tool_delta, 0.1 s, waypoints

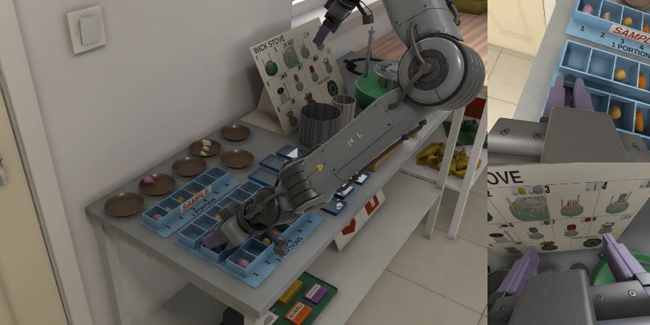R 253 483 1504, -34 87 35, 53 -12 84, 94. L -67 697 801, -61 70 37, 51 0 86, 16. Base. Camera 739, 0 53 84, 100 0 0

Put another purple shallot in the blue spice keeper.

R501500499500500499500 L517500483500499500500 B500500500
